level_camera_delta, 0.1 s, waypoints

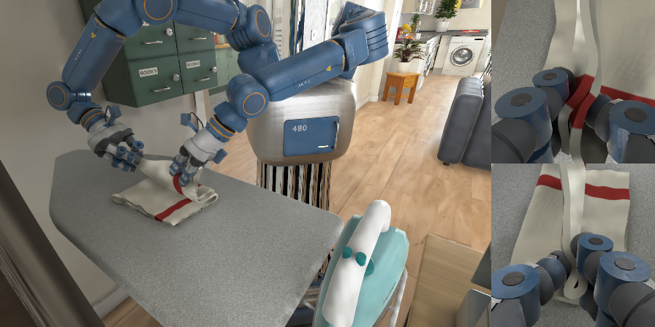R -287 282 589, 69 65 -32, -46 5 -89, 0, tips 0 -10 116, 17 7 119, -16 9 120. L -146 289 522, -67 74 -8, 29 36 89, 0, tips 0 11 116, 18 -7 119, -15 -9 120. Camera 1254, -2 46 89, 100 4 0

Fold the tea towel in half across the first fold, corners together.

R485532480520504485500t500515490i498489494m500488493 L490530483513489499500t500486490i498511494m499512493
